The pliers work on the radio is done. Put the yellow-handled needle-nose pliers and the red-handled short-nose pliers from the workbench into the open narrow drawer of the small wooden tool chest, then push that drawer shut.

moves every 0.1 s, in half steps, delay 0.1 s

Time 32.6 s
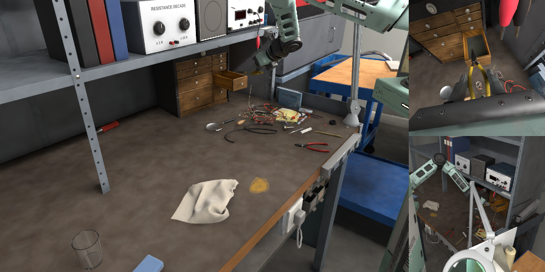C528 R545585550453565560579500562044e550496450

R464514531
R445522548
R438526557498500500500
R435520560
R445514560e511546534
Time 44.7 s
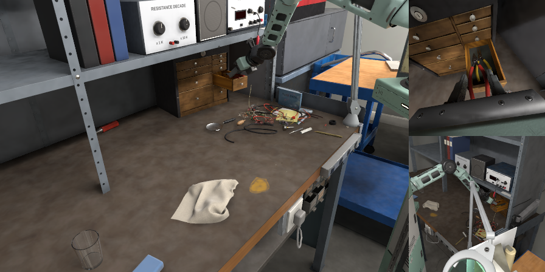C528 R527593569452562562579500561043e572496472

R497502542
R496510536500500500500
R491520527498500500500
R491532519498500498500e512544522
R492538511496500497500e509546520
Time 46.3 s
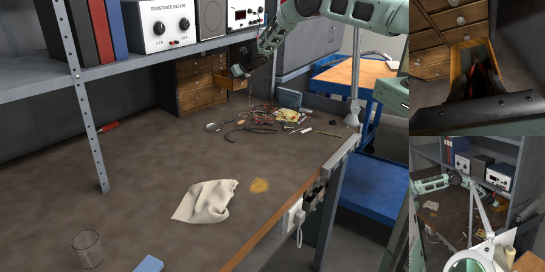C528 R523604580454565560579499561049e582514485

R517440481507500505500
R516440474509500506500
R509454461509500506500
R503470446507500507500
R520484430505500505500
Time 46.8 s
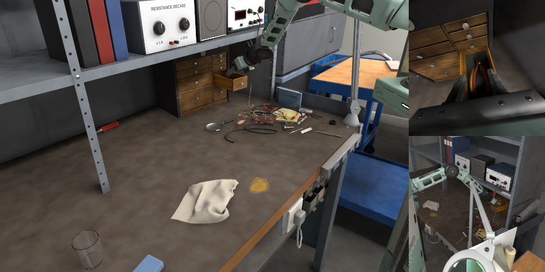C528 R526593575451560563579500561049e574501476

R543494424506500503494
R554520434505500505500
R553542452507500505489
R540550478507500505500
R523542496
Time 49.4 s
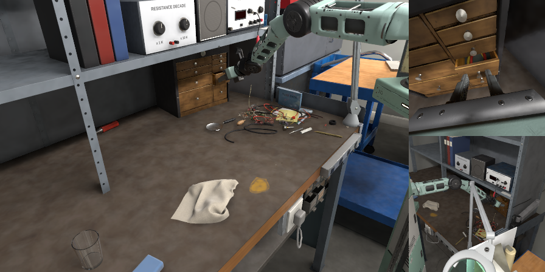C528 R515604588447550568579500561038e574527482

R489494518
R496494510502500500500
R498496502
hold
R496496499
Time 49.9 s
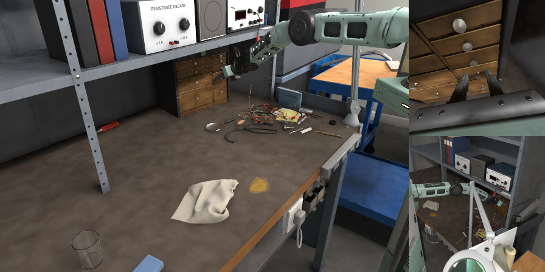C528 R513603593447550569579500561038e579534485

R497496495
R503494482500498500500
R513494468
R533494451498498500500
R551490436496500497500
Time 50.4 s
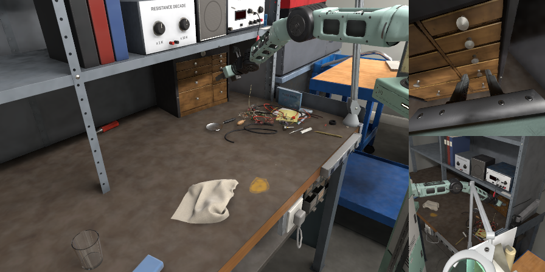C528 R513603590447550568579500562038e576529484

R561488425
R562488419496500497500
R557490428496500497500
R544490442496500497500
R529496462
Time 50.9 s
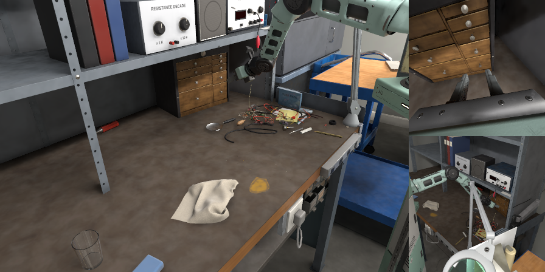C528 R527601573448553567579500562038e570507476

hold
R503498494
hold
hold
hold
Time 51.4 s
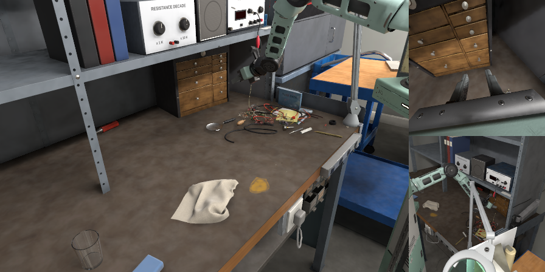C528 R530600568448554566579500562038e570504474

hold
hold
hold
hold
hold
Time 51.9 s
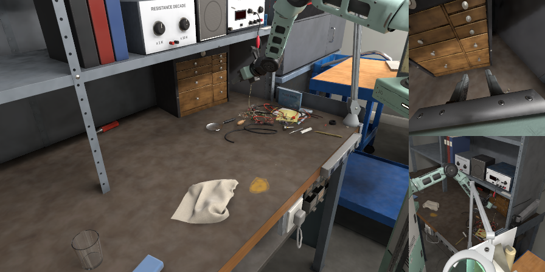C528 R530600568448554566579500562038e570504474

done
